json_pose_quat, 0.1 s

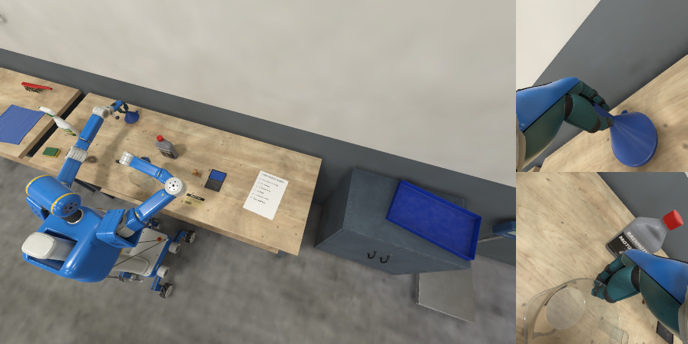R 459 -64 119, -31 0 -95, 95 0 -31, 0, tips 15 38 125, 22 52 125, 5 51 125. L 864 358 96, 31 3 -95, -95 -9 -31, 14, tips 15 -33 125, 21 -62 126, 4 -62 125. Base. Camera 42 -968 1477, 42 14 -90, 32 -95 0
{"right": {"position": [0.459, -0.064, 0.119], "rotation": [0.111, -0.698, -0.699, 0.112], "gripper": 0.000, "thumb": [0.015, 0.038, 0.125], "index": [0.022, 0.052, 0.125], "middle": [0.005, 0.051, 0.125]}, "left": {"position": [0.864, 0.358, 0.096], "rotation": [0.117, -0.729, 0.666, -0.106], "gripper": 0.014, "thumb": [0.015, -0.033, 0.125], "index": [0.021, -0.062, 0.126], "middle": [0.004, -0.062, 0.125]}, "base": [0.000, 0.000, 0.000]}

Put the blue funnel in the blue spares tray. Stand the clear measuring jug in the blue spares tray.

{"right": {"thumb": [0.016, 0.052, 0.120], "index": [0.021, 0.044, 0.122], "middle": [0.005, 0.047, 0.123]}, "left": {"gripper": 0.000, "thumb": [0.015, -0.033, 0.124], "index": [0.021, -0.061, 0.126], "middle": [0.004, -0.057, 0.125]}}
